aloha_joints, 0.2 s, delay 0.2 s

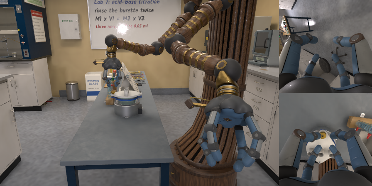R joints -20 44 -15 63 10 -104 166, 747 112 206, 2 -1 -100, -67 -74 -1, 45, tips 0 -32 178, 33 0 179, 0 32 178, -32 0 179. L joints 24 58 89 77 -21 -48 -2, 440 1034 218, 30 68 -67, 54 -70 -46, 70, tips 0 45 179, 45 0 179, 0 -45 179, -45 0 179. Torso joints 482. Base. Camera 707 1437 522, -10 -95 -28, -99 11 -1
[0.424, 1.005, 1.562, 1.346, -0.366, -0.845, -0.038, 0.36, 0.000, 0.045, 0.179, 0.045, 0.000, 0.179, 0.000, -0.045, 0.179, -0.045, 0.000, 0.179, -0.355, 0.761, -0.264, 1.097, 0.166, -1.817, 2.904, 0.23, 0.000, -0.032, 0.178, 0.033, 0.000, 0.179, 0.000, 0.032, 0.178, -0.032, 0.000, 0.179, 0.482, 0.000, 0.000, 0.000]

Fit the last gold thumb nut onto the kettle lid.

[0.425, 1.005, 1.562, 1.344, -0.366, -0.844, -0.038, 0.36, 0.000, 0.045, 0.179, 0.045, 0.000, 0.179, 0.000, -0.045, 0.179, -0.045, 0.000, 0.179, -0.193, 0.651, -0.361, 1.420, 0.092, -1.931, 2.592, 0.23, 0.000, -0.032, 0.178, 0.032, 0.000, 0.178, 0.000, 0.033, 0.178, -0.032, 0.000, 0.179, 0.482, 0.000, 0.000, 0.000]
